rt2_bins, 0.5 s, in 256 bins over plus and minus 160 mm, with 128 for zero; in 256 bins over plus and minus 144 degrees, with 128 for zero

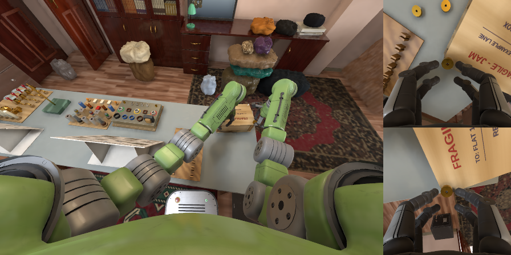R 544 -398 116, 0 0 -100, 96 -29 0, 31, tips 19 -24 147, 18 24 147, -18 23 146, -18 -23 147. L 521 -176 117, 0 0 -100, 47 -88 0, 31, tips 18 23 147, 18 -24 147, -18 -23 147, -18 22 146. Base. Camera 103 -2 757, 52 1 -85, 2 -100 0

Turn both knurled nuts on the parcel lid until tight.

0 142 133 128 128 128 184 192 128 128 128 128 128 128 128 128 128 128 128 128 140 121 128 128 128 181 192 128 128 128 128 128 128 128 128 128 128 128 128 128 128 128
